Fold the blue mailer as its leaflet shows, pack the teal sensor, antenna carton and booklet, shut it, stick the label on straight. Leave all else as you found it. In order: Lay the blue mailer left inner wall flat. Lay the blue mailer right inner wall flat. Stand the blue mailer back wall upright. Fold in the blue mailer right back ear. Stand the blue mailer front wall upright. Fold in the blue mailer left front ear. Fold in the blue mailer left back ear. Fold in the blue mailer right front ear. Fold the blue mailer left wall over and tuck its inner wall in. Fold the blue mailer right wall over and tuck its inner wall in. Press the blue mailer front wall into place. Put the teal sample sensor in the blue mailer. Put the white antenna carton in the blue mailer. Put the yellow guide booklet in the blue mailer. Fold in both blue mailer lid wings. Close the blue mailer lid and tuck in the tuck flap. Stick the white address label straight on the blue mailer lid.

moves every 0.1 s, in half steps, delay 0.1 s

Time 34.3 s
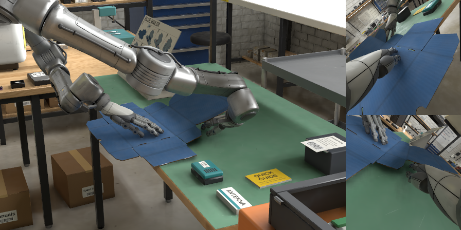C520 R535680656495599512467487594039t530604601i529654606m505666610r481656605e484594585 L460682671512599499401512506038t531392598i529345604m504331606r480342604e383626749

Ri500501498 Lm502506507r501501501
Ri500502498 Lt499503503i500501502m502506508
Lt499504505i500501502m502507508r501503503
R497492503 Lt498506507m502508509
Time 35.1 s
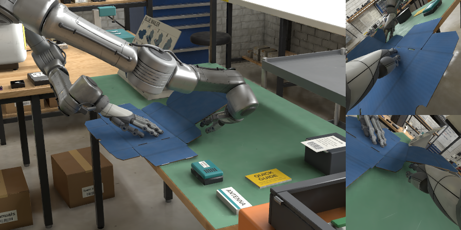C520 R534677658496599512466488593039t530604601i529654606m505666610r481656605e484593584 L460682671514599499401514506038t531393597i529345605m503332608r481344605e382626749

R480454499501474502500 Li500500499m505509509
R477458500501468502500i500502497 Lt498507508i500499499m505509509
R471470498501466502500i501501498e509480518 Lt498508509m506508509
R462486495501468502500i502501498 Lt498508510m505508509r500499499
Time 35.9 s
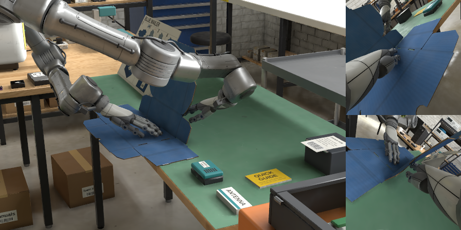C520 R523668657492599509435488575040t530604601i526656603m505666610r481656605e487588582 L460682671514599499401514506037t531393598i529345605m504335611r481344606e383626749

R468496482490498491500 Lt498508509
R468492484488498490500i507499501 Lt497511511m506506506
R472488487487498488500i507498502 Lt497510511m506507507
R472488489487498488500e505474474 Lt497511512
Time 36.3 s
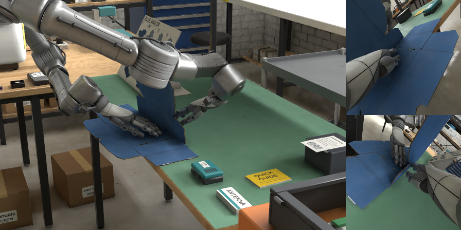C520 R517667653497600502433497574041t530604601i527658601m505666610r481656605e486586574 L460682671514599499401514506037t531393599i529345605m504335611r481344605e382627749

R474490488487498488500i505498503 Lm505506506
R477494489489498487500
R478498491489498489500i504497503 Lm504505505
R478498491490498491500i504499501
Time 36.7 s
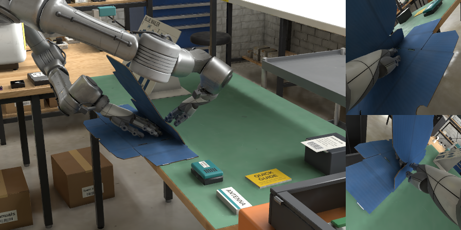C520 R512665650506599492434510574041t530604601i530657603m505666610r481656605e487581568 L460682671514599498401514506038t531394599i529345605m506335611r481344605e383627749

R480500492493498492500 Lt497511512m504505504
R490500495496498495500i503498502
R510502505506498504500i503499500 Lm503504504
R533506513516498515500 Lt497512512
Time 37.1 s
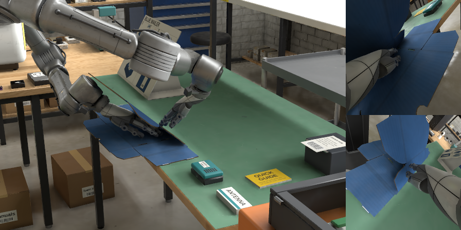C520 R509665649510599488434515574040t530604601i530656604m505666610r481656605e487581567 L460682671514599498401514506038t531394599i529345605m507336611r481344605e383626749

R556514519522502519500i502498502 Lt497512513
R565524520522510518500 L496510501m501504505
R561536509516520513500i499498503 L496504501t497513514
R550540490508526505500i498499501 L493496503m500503504
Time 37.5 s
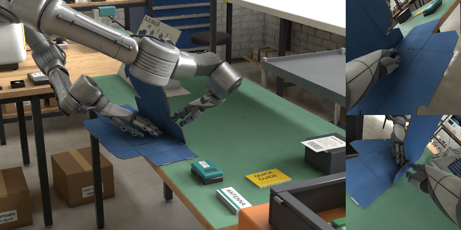C520 R520669654496600503437495577039t530604601i532654605m505666610r481656605e486588577 L460682671514599498401514506038t531395600i529345605m507336612r481344605e383626749

R539520456494526496500i498500499e496498482 L480482503t497511512m500503503
R533494423480526486500i498501499e504468441 L461474510501498504500t497511511
R532470396469522480500i499502498e507444421 L446482539502496499500t497510510m498498498
R528460387464518479500i499500501 L441496571501494497500m498496496
